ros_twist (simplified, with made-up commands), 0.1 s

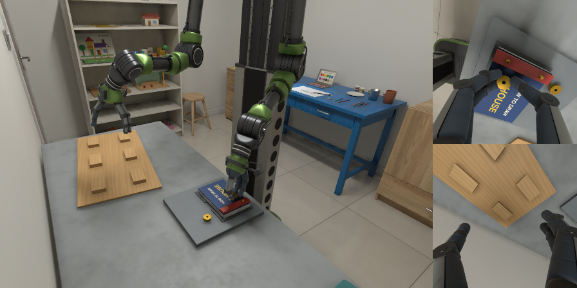R 578 -175 223, 19 5 -98, -47 88 -5, 122, tips 0 -70 146, 12 69 147, -12 69 147. L 392 276 59, 0 0 -100, 99 13 0, 16, tips 0 17 145, 12 -13 146, -12 -18 147. Base. Camera 957 701 611, -65 -60 -46, -69 73 2

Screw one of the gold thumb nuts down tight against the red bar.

right_twist: {linear: {x: 0.000, y: 0.000, z: 0.000}, angular: {x: 0.00, y: 0.00, z: 0.00}}
right_gripper: {position: 0.122}
right_thumb: {thumb_x: 0.000, thumb_y: 0.000, thumb_z: 0.000}
right_index: {index_x: 0.000, index_y: 0.000, index_z: 0.000}
right_middle: {middle_x: 0.000, middle_y: 0.000, middle_z: 0.000}
left_twist: {linear: {x: 0.000, y: 0.000, z: 0.000}, angular: {x: 0.00, y: 0.00, z: 0.00}}
left_gripper: {position: 0.000}
left_thumb: {thumb_x: 0.000, thumb_y: 0.010, thumb_z: 0.006}
left_index: {index_x: 0.000, index_y: 0.000, index_z: 0.000}
left_middle: {middle_x: 0.000, middle_y: -0.012, middle_z: 0.003}
cmd_vel: {linear: {x: 0.000, y: 0.000}, angular: {z: 0.00}}
